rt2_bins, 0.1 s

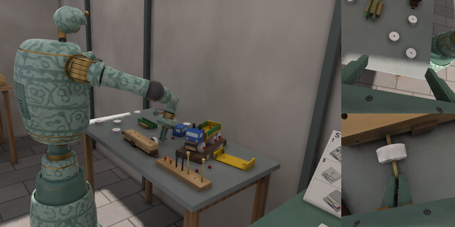R 464 -281 33, -32 0 -95, 0 100 0, 5. L 398 322 225, 0 -64 -77, -100 0 0, 110. Base. Camera -445 -1438 658, 61 73 -31, 78 -63 4

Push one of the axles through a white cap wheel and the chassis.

0 126 129 127 128 128 128 254 128 128 128 128 128 128 0 128 128 128
